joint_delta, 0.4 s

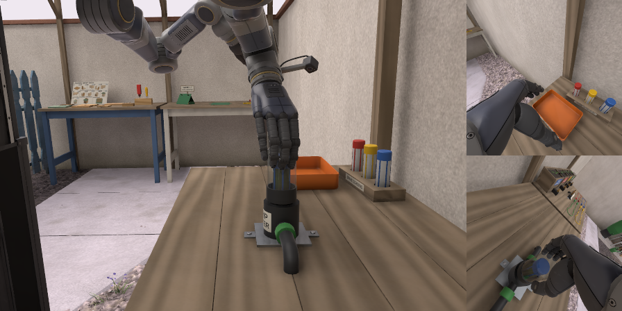R joints -9 86 -104 69 78 -110 157, 456 -3 1007, -1 0 -100, 18 -98 0, 58, tips 15 10 125, 21 84 126, 4 83 126, -12 84 122, -28 86 109. L joints 73 74 -78 125 38 -97 113, 469 318 1145, 43 -21 -88, -43 -90 1, 96, tips 15 12 123, 21 -106 124, 4 -106 125, -13 -107 122, -28 -104 102. Torso joints 689. Base. Camera 371 -661 1156, -1 98 -22, 100 0 -2

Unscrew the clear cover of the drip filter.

R503493513502486492496475t500509500i500490500m500492500r500491500l500489500 L500501502500502499499500 T499 B500500500
